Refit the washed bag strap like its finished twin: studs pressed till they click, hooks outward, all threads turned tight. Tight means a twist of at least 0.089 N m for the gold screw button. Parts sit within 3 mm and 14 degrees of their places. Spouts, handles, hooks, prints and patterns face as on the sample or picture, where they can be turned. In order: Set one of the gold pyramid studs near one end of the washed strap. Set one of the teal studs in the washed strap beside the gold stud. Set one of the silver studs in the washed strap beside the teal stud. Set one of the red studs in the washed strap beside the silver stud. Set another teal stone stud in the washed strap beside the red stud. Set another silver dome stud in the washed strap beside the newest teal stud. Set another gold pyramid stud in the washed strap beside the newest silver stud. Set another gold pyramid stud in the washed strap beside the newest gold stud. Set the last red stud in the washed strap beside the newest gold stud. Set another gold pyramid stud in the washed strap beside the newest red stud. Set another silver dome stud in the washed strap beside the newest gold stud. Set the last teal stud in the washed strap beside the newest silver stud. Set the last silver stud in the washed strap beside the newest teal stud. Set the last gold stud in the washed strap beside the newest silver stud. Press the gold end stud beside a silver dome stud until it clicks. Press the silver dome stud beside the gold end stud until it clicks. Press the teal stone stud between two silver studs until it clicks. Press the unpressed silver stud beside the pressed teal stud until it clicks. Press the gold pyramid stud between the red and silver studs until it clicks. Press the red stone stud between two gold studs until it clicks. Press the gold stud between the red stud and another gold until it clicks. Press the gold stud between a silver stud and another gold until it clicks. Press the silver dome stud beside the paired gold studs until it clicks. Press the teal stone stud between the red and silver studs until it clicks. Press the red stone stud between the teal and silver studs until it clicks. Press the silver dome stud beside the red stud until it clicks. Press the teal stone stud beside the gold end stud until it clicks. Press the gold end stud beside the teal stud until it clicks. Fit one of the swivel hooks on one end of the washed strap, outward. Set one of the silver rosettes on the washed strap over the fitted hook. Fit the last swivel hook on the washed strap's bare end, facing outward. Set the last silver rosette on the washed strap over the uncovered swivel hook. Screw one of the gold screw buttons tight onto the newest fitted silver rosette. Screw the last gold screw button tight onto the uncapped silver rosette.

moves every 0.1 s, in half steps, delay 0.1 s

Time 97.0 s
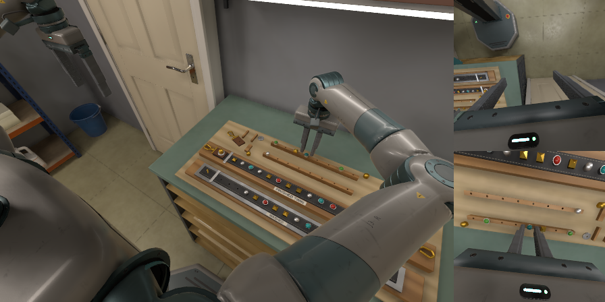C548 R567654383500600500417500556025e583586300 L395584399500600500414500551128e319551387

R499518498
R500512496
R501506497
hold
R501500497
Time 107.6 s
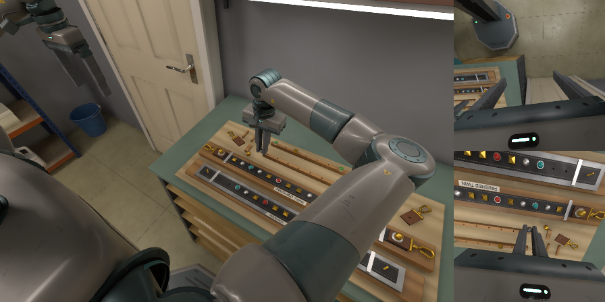C548 R522646379500600501418500557013e575585312 L395584399500600500414500551128e319551387

R408498415e496506505
R407500414
R408500415
R416500422
R427500432
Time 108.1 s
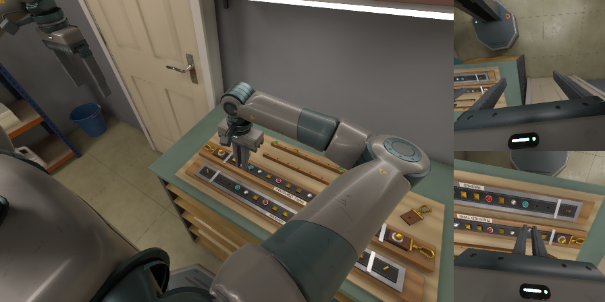C548 R505646364500600501418500557013e573586313 L395584399500600500414500551128e319551388

R445500447
R460502461
R477502477
R488504488
hold
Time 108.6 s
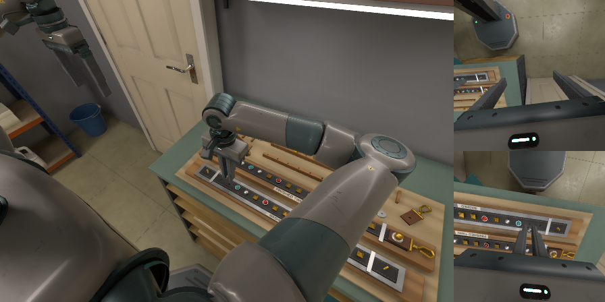C548 R495647355500600500418500557013e570588316 L395584399500600500414500551128e319551388

hold
hold
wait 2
R501512497
R502524496
R502532496
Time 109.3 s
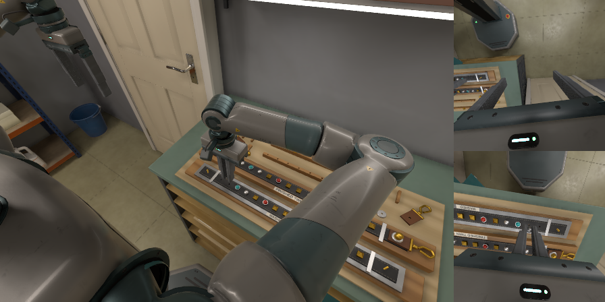C548 R495649355500600500418500557013e570589316 L395584399500600500414500551128e319551388

R503530498
R502524499
R501518497
R501514497
R501514497
